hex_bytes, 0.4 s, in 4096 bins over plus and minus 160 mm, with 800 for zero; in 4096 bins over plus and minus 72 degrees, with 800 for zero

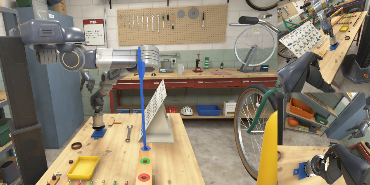R -255 390 1071, 0 100 1, -73 -1 68, 4, tips 19 33 107, 18 59 108, 6 45 63, -10 42 56, -22 42 51. L -389 336 1351, -15 97 -21, -80 0 60, 71, tips 15 12 123, 15 -104 124, 6 -44 74, -10 -40 66, -21 -39 60. Base. Camera 1393, -1 26 97, 100 3 0

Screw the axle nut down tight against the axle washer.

8047FA8088097FB8D1FFF80080080080080080080080080080080080080080080080080080080080080042B800800800800800800800800800800800800800800800800800800
